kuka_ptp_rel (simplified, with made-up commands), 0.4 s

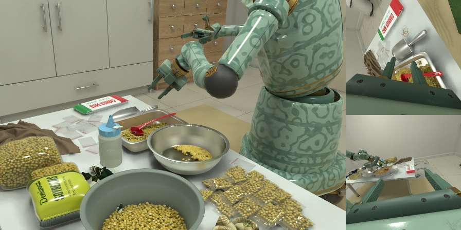R joints -8 45 35 95 -63 87 -123, 470 -428 243, 59 80 -7, 81 -59 2, 110. L joints 63 40 -71 126 159 93 -44, 571 122 135, 65 -12 -75, -76 3 -65, 41. Torso joints 20. Camera 393 1298 559, 9 -91 -40, -99 -11 3

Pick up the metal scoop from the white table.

R: PTP_REL {A1 -0.04, A2 0.00, A3 0.09, A4 0.06, A5 0.03, A6 0.01, A7 0.04}
L: PTP_REL {A1 -2.25, A2 -6.47, A3 7.60, A4 -4.95, A5 5.10, A6 4.68, A7 -25.78}
L: GRIP(38.0)
